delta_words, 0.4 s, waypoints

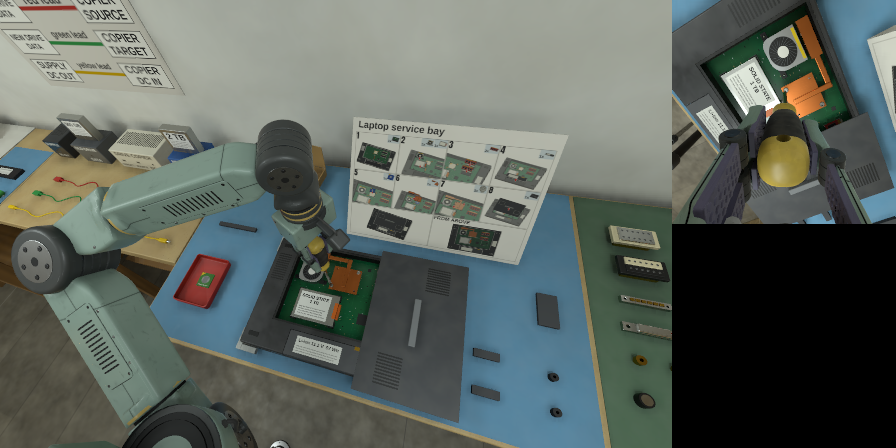R -94 500 267, 0 100 0, 69 0 72, 31. Base. Camera 1562, -10 83 55, 99 12 0

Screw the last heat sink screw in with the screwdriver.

R near 3 ccw 54 close 30 B500500500
